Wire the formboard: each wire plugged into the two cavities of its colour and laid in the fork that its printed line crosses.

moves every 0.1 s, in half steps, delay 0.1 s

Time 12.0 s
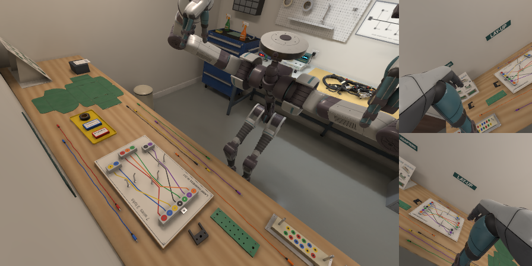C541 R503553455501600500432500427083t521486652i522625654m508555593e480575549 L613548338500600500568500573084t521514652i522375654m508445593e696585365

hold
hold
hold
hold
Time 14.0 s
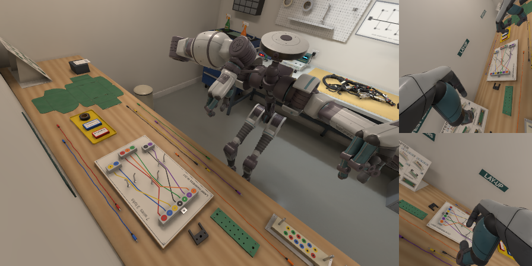C541 R535609395499600500430499428020t524528633i526582635m508555593e487583505 L607581311482593469598519499021t521472654i523417655m508445593e714608367

R551590405497502501500t500507500i500496500e535534410 L492556460482536504500t500498499i500504499
R551588405t500506500i500498500 L493554458482536504500t501488497i502517496m500500497
R551588405t500501500i500499500 L493554458483536502500t500498500i500502500m500501500
R549590404t501502498i501494498m500500498 L493556458483536502500t500498501m500500501
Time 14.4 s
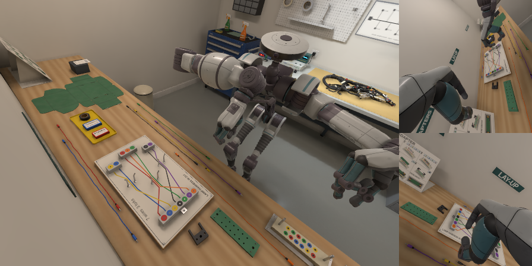C541 R546627375499600499430499429010t524536634i526578635m508555593e495590486 L605592302470588463594520471006t522463652i524428653m508446591e714614366

R551590405497500501500t500498500i500499500m500499500 L490556459483538502500t499501500i499497501
R551590405497502501500t500502500m500500501 L491556457483536502500t501486496i502513496m500500498
R549590404t500504499i500498499m500500501 L492552460483536502500t500499500i500498500m501500500
R547594407496502503500t501511496i502491496m500500497 L494546465483532502500
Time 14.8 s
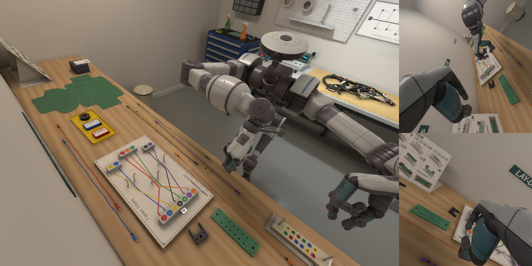C541 R556646356499600499429499430008t524537633i526576635m508554593e507599468 L603604294459583462582516445000t522457651i525430652m508446592e709619364

R542602418t500501500i500502500m500501500 L494540469486526501500m500500501
R535614435t499499502i499505502m500500501 L496526478490518502500
R524620451 L498516487494510499500
R513616471t500499501 L498506495496504498500
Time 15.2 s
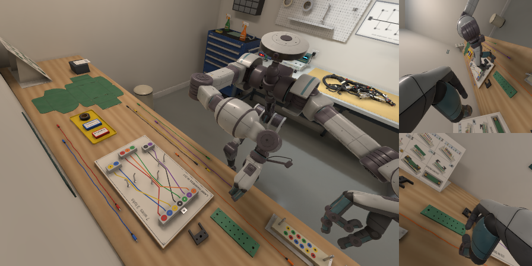C541 R564669341498600499429498430006t524539633i526577635m508554593e518610457 L602610289452580463573513433010t522463653i524421654m509446593e704621363

R505598487
R499570497 L499498502500500500500
R497542501
R500520500
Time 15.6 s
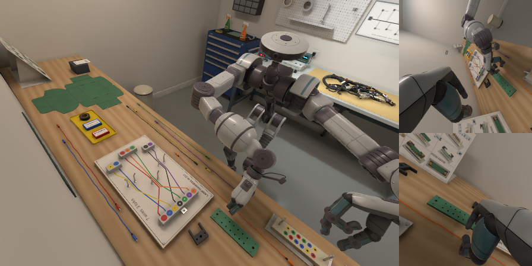C541 R565685340498600498429497430006t524539633i526578635m508554593e520619455 L601610289452579463573512432010t522463653i524421654m509446593e704621363

hold
R500500500
hold
hold
R501506503
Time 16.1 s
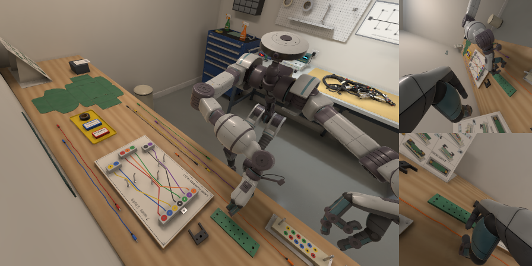C541 R565686340497600498429497430006t524539633i526578635m508554593e520619455 L601610289452580463573512433010t522463653i524421654m509446593e704621363

R503518504
R503526504
R502524501
R502518501
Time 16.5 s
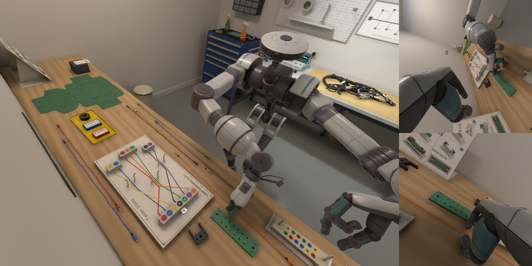C541 R565690340497600498429497430007t524539633i526578635m508554593e520621455 L601610289452580463573512433010t522463653i524421654m509446593e704621363

R502510501
R500506500
R500506500
R500508500
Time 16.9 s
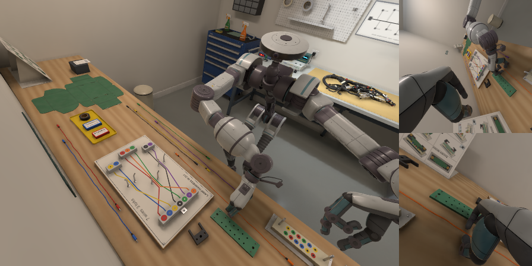C541 R565692340497600498428497430006t524539633i526578635m508554593e520622455 L602610289452580463573512433010t522463653i524421654m509446593e704621363

R500508500
Rt500504500i501497500
Rt500505500i501495500
R500506500
Rt500503501i500496501
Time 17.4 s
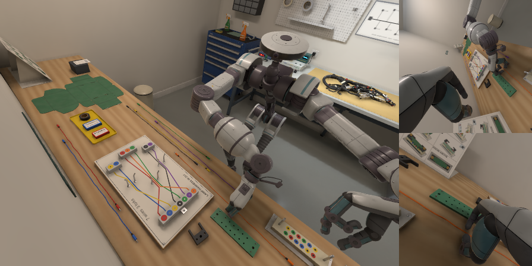C541 R565692340498600497428496430001t524543633i527574635m508554593e520622455 L602610289452579463573512433010t522463653i524421654m509446593e704621363

Ri500496501
R500506500t500502501i500496501
Rt500503500i500496500
Rt500504500i501495500
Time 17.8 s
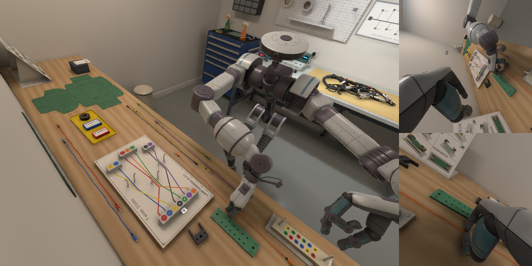C541 R565692340498600497428496430000t524545633i527570635m508554593e520622455 L602610289452579463573512433010t522463653i524421654m509446593e704621363

Rt500504500
Rt500504500
Ri500496500
Rt500504500
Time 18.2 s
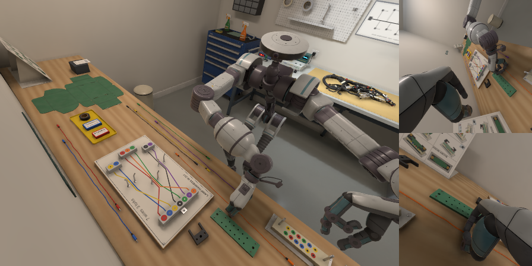C541 R565692340498600497428497430000t524549633i528566635m508554593e520622455 L602610289452579463573512433010t522463653i524421654m509446593e704621363

Rt500504500
Rt501508496i501493496m500500498
Rt502516491i503485491m500499496
R500506500t504523485i505479485
R500506500i505479486m500500496
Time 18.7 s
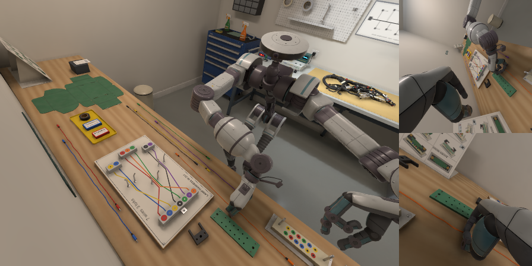C541 R565692340498600497428497430000t524550634i528565635m509554590e520622455 L602610289452579463573512433010t522463653i524421654m509446593e704621363

Rm500500496
Rm500500496
Rm500500496
Rm500500496
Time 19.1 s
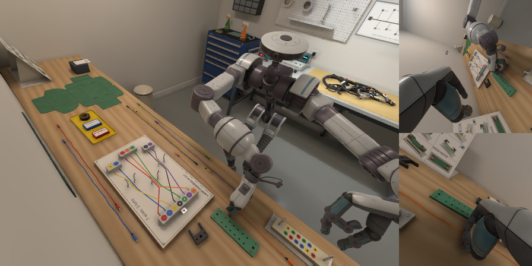C541 R565691340498600498428497430000t524550634i528565635m509554585e520622455 L602610289452579463573512433010t522463653i524421654m509446593e704621363

Rm500500496
Rm500500496
R500496500m500501497
R500486500
